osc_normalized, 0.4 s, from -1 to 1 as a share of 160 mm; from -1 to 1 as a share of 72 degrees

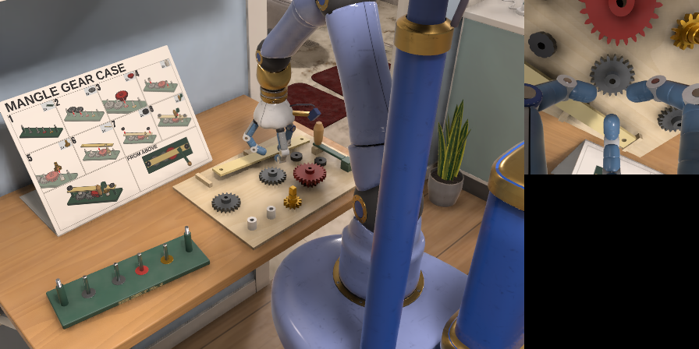R 476 -128 72, -1 0 -100, -15 99 1, 34, tips 0 -25 133, 22 12 133, -22 13 133. Base. Camera -393 658 843, 62 -53 -58, -66 -75 -1

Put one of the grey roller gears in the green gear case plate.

[0.009, 0.008, -0.055, 0.000, 0.000, -0.006, 0.52, 0.000, 0.000, 0.000, 0.000, 0.000, 0.000, 0.000, 0.000, 0.000, 0.000, 0.000, 0.000]
